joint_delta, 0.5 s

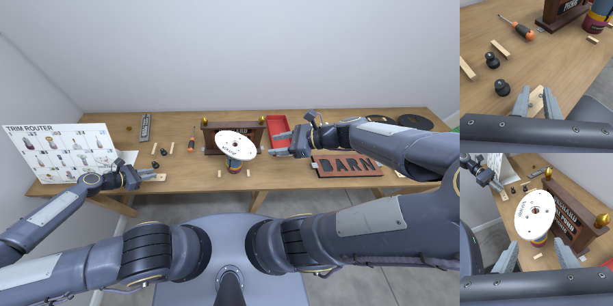R joints 88 -9 62 124 49 63 62, 367 -184 281, 33 71 -62, 90 -43 0, 60. L joints 103 58 73 114 -32 37 102, 384 345 75, 49 -59 -64, -77 -64 0, 22. Torso joints 587. Base. Head -3 56. Camera 42 -2 728, 55 -3 -83, -6 -100 0

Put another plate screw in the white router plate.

R500501501501499498500500 L511523486472494522463500 B500500500
